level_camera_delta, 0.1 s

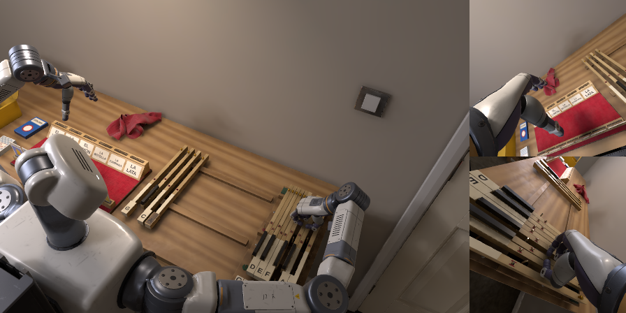R 284 975 691, 1 100 1, -88 1 48, 1, tips 18 34 106, 19 57 108, 6 44 69, -10 41 61, -22 40 55. L -432 701 906, 0 100 0, -46 0 -89, 96, tips 15 12 123, 21 -106 124, 4 -106 125, -13 -107 122, -28 -104 102. Base. Camera 1031, 4 70 72, 100 -6 0

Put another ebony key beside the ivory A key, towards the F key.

R500500500500500500504t500498500i500504500m500500500r500500500l500500501 L500500500 B500500500
